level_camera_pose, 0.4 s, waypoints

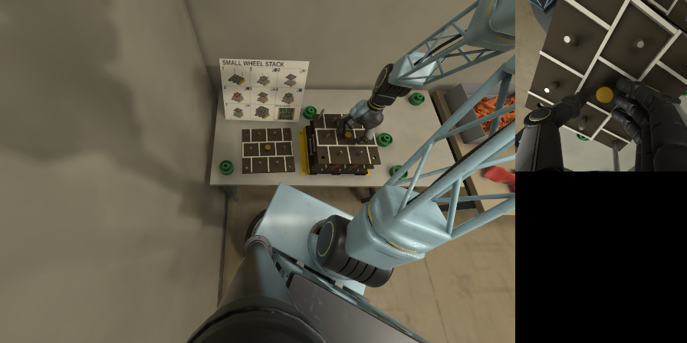R 421 688 417, 2 100 -6, -46 6 88, 48, tips 0 -37 176, 30 34 178, 0 35 178, -30 32 177. Base. Camera 868, 0 94 33, 100 0 0
R605672354502600494454506588048t500500500i500500500m500500500r500500500 B500500500

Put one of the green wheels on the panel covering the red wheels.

R606667354501600496454505589067t500489500i500511500m500511500r500514501
